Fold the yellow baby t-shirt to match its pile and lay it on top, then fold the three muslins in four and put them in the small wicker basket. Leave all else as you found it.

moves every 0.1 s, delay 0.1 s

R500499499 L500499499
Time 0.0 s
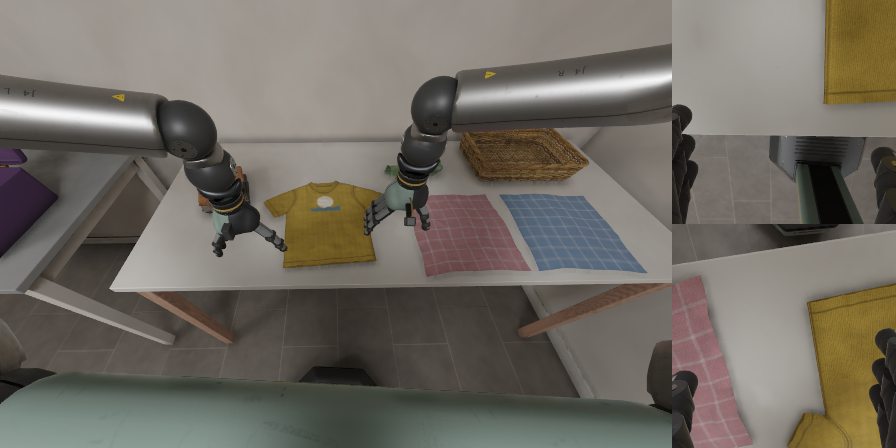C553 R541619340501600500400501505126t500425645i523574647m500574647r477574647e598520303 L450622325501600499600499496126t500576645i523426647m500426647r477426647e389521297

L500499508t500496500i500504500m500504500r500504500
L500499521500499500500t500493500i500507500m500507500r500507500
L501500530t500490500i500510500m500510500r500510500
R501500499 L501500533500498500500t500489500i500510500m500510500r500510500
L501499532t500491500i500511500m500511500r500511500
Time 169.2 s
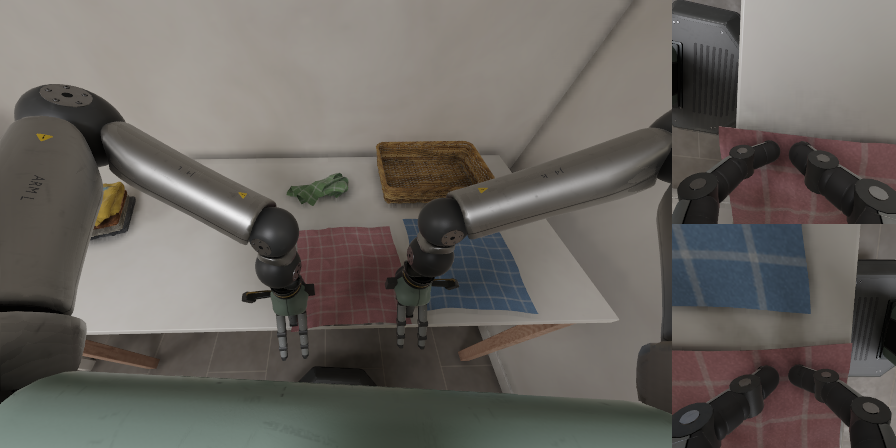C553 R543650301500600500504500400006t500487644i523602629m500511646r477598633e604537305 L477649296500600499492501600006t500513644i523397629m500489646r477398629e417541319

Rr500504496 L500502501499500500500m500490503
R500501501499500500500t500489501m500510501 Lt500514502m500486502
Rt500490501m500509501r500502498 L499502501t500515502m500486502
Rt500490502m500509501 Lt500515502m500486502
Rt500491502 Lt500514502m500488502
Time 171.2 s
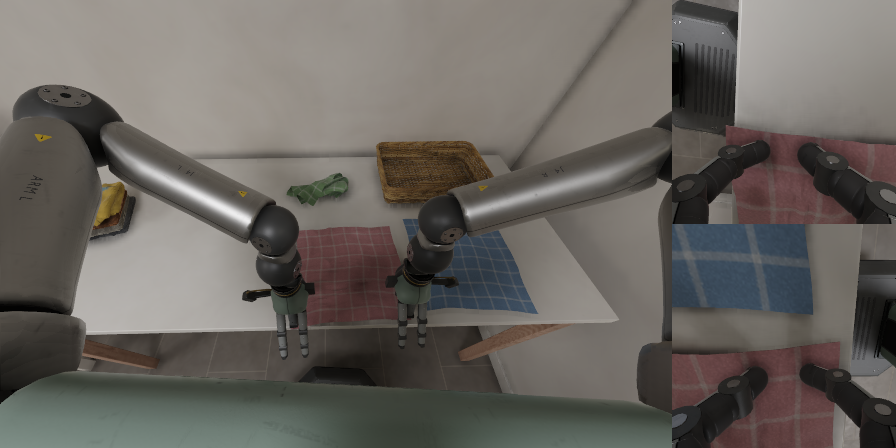C553 R544649302500600498504498400024t500478644i523601630m500520646r477602629e605537305 L477649296500600498492502600021t500520644i523397629m500481645r477398629e417541319

Lt500514503
Rt500491502m500505501 L499502501m500490502
Rt500491501m500505500 Lt500513502m500490502
R499501501t500490501m500506500 Lt500515502m500488502
L499502501m500488502
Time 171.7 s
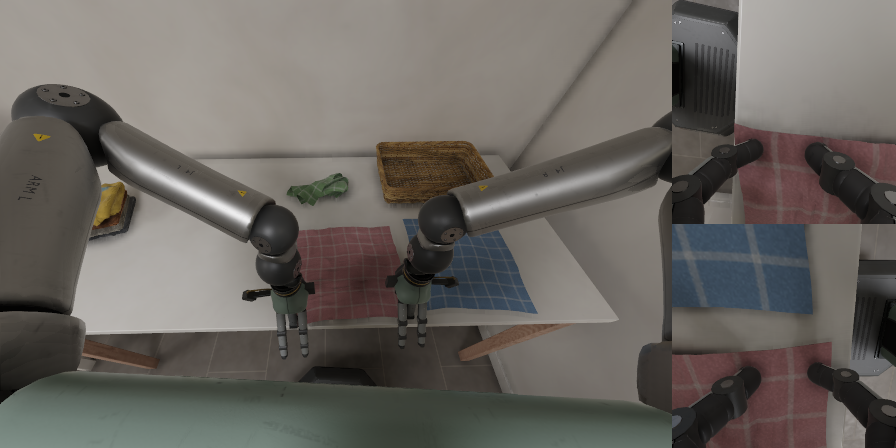C553 R544649302500600498504498400036t500473645i523601631m500526647r477603629e605537305 L477649296500600499492501600031t500525645i523397629m500477646r477398629e417541319

Rm500501500 Lt500514501
Rt500502500i500501499m500495499r500499501 Lt500512501m500489501
Rt500508498i500499501m500488497r500497503
Rt500513497i500496504m500483495r500495505 Lt500506501m500496501
Rt500512497i500493505m500486496r500494505 Lt500495499i500502502m500508498r500502502
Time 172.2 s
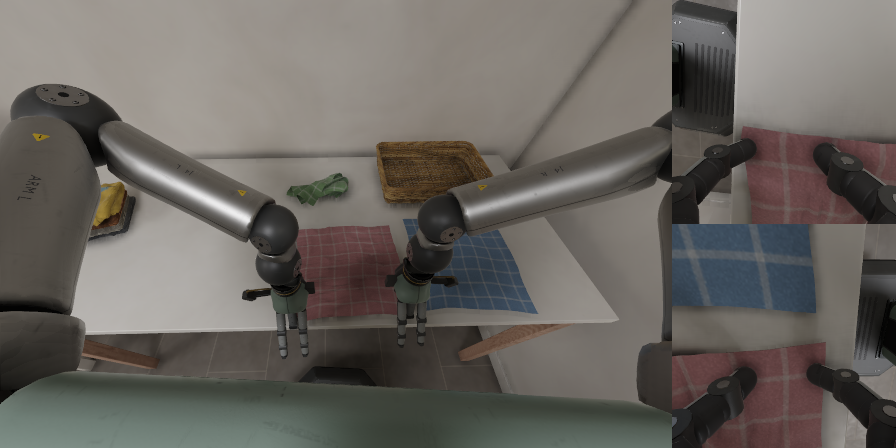C553 R543649302500600498504498400032t500472644i523600632m500522645r477601630e604537305 L477649296500600498492502600042t500531645i523397629m500471646r477398629e417541319

Rt500498501i500503497m500507502r500502498 Lt500490498i500505504m500516496r500505504
Rt500493502m500512504 Lt500488497i500506505m500518495r500506505
Ri500507494 Lt500489498i500506505r500506505
Rt500493502 Lt500503501i500496497m500490503r500496497
Rt500493502m500503501 Lt500507503
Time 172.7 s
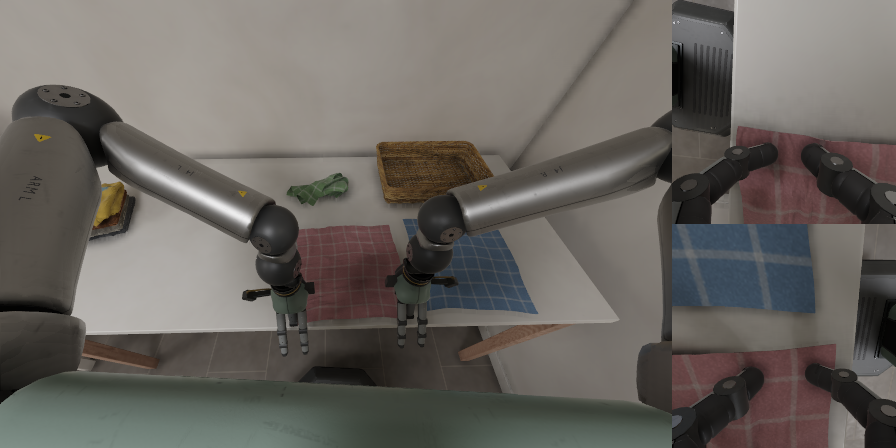C553 R543649302500600498504498400030t500475644i523602630m500524646r477602629e604537305 L477650296500600499492501600015t500521643i523403634m500489642r477403634e417541319

Rm500503501 Lt500509503
Rt500494502 Lt500509503m500493502
Rt500494502 Lt500509503m500494502
Rt500493501m500504500 Lt500509502m500494501
Rt500491501m500505500 L500502501t500512502m500491502
Rm500503500 Lt500513501m500491501
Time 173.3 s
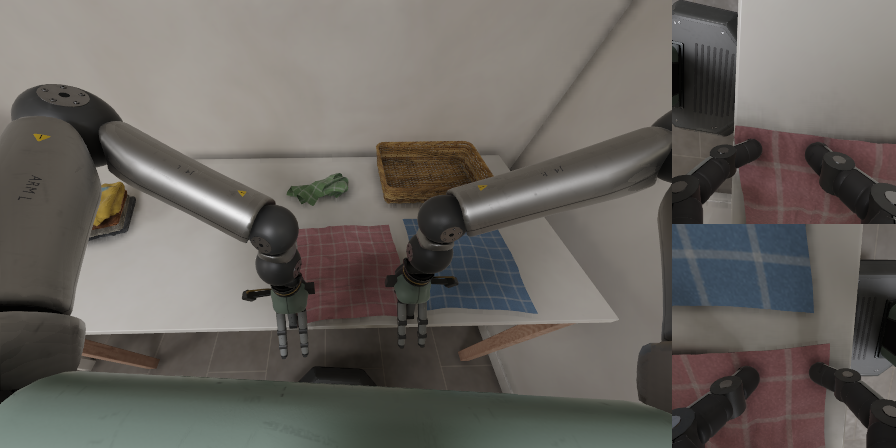C553 R543649302500600498504498400038t500472645i523602629m500527647r477602629e604537305 L477649296500600499492501600032t500525645i523398629m500476646r477398630e417541319

Rt500492501m500501500 L499502501t500514501m500491501
Rm500499500 L499502501m500491501
R500501501 Lt500511501m500492501
Rt500493500m500502500 Lt500511501m500491501
Lt500512501m500490501
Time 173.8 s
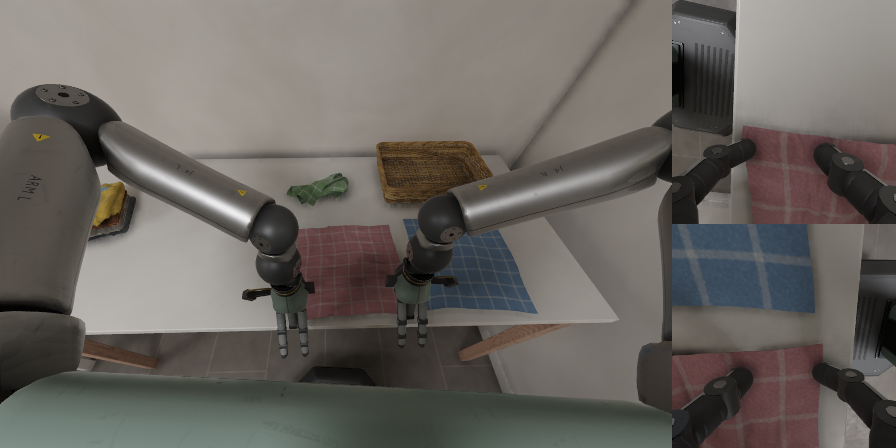C553 R543649302500600498504498400044t500467645i523602629m500529647r477602629e604537305 L477649297500600499492501600043t500532645i523398629m500472646r477398630e417541319

L499502501m500490501
R500502500 Lm500491501
Rt500498500 L499503501t500508501m500497501
R500502500502501500500 L500503500502500500500t500498500m500505500
R500501499504501500500t500499501 L500503499503500500500t500490499i500503502m500513498r500503502
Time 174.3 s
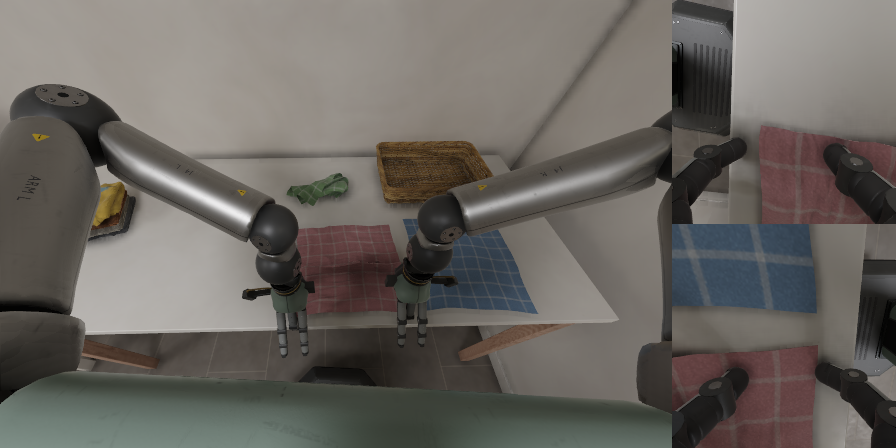C553 R543649302500600499504499400049t500464645i523602629m500531647r477602629e604537305 L477649297500600499492501600057t500540645i523398629m500464647r477398630e416541319

R500501499t500502500i500499501m500494499r500499501 L500503500503500500500t500485497i500506505m500519496r500506505
Rt500508499i500496504m500488498r500496504 Li500506505r500506505
Rt500513497i500494505m500482496r500494505 Lt500489498i500506505m500514498r500506505
Ri500494505r500494505 Lt500496500i500506505m500500501r500506505
Rt500505500i500494505m500498501r500494505 Lt500501502i500507505m500492504r500507505
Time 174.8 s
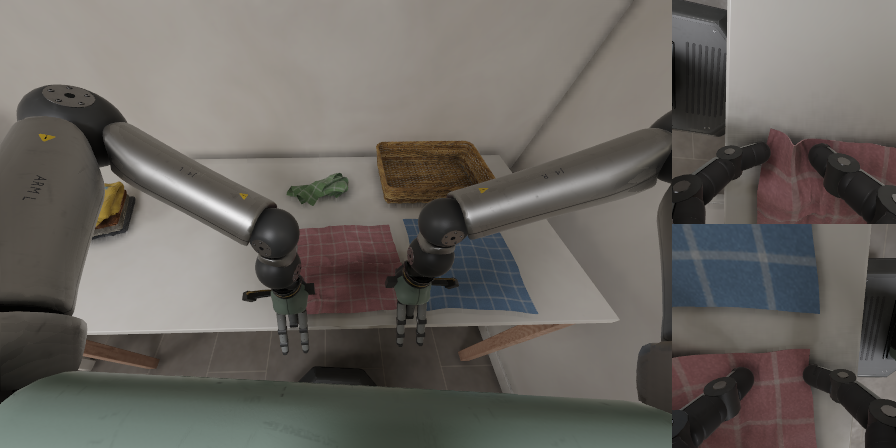C553 R544650302500600502503502400030t500471644i523598633m500519644r477598633e604537305 L477650297500600502492498600025t500526643i523405635m500484643r477405635e418541319

Rt500499501i500494505m500507503r500494505 Lt500501502i500501500m500492503r500501500
Rt500498502i500497502m500507503r500497502 Li500495496r500495496
Ri500503497r500503497 Lt500500501i500494495m500495502r500494495
Ri500506495r500506495 Lt500499500i500495496m500496502r500494496
Ri500508493r500508493 Li500497497r500496497
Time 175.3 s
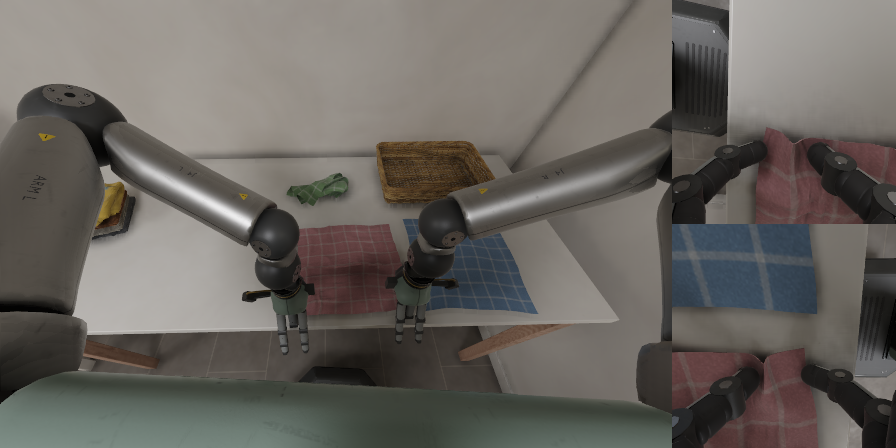C553 R544650302500600502503502400030t500473644i523592638m500520645r477592638e604537305 L477649297500600503492497600029t500527645i523404635m500480645r477404635e418541319

Ri500508494m500501501r500508494
Li500497498m500497501r500498498
Rt500499500m500502501 Lr500497498
R500500500499500500500t500501500 L499501499499500500500i500497498r500496496
Ri500504496m500503501r500504496 Li500498498m500496502
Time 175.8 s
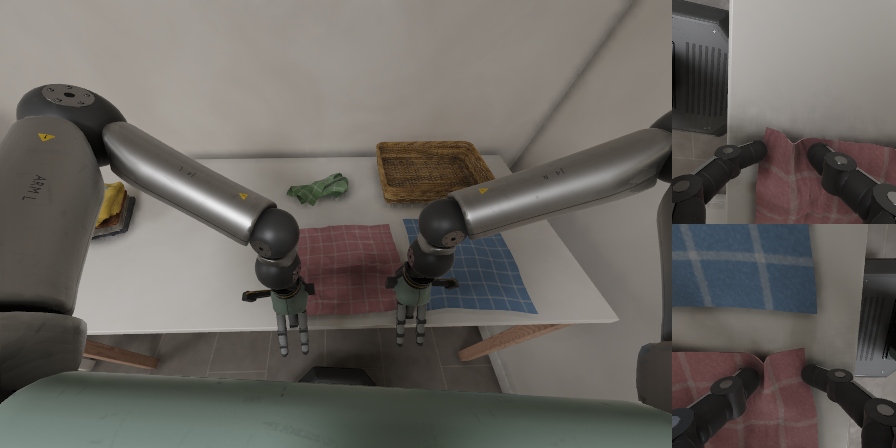C553 R544650302500600502503502400030t500473644i523599633m500520646r477599633e604537305 L477649297500600502492498600029t500527645i523400631m500480645r477401632e418541319

Rm500503501
Rt500500501m500501501
Rt500503501 Lm500497501
Rt500503500m500495499 Lt500496499i500501501m500504499r500501501
Rt500508498i500501499m500488497r500501499 Lt500492498i500505504m500510497r500504504
Rt500510497i500497502m500484495r500497502 Lt500489497i500506505m500514496r500506505
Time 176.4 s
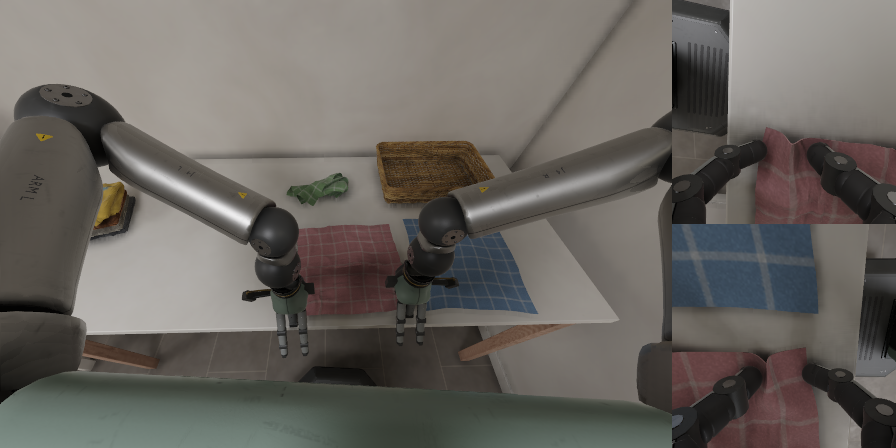C553 R544649302500600501503501400028t500475645i523598633m500521646r477598633e604537305 L477649297500600501492499600028t500526645i523398629m500480645r477398629e417541319

Rt500510497i500495504m500487495r500495504 Li500506505r500506505
Rt500498501i500506494m500506502r500506494 Lt500492498i500506505m500508498r500506505
Rt500498502m500511504 Lt500494499i500507505m500506499r500506505
Rt500496502m500509504 Lt500494499i500507505m500505499r500507505
Rt500501502 Li500507504m500504499
